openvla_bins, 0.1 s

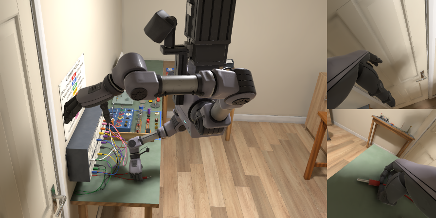R -138 435 1969, 16 87 46, -1 47 -88, 0, tips 15 37 108, 21 54 110, 5 44 74, -11 40 66, -27 38 60. L -227 24 972, -21 79 58, 98 14 17, 96, tips 15 12 123, 26 -105 124, 5 -106 125, -16 -106 122, -40 -102 103. Base. Camera 2103, 4 -88 -47

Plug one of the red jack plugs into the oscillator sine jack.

129 127 127 128 128 128 0 128 133 126 127 123 127 128 128 126 128 128 126 128 128 126 128 128 128 128 128 128 255 128 128 128 128 128 128 128 128 128 128 128 128 128 128 128 128 128 128
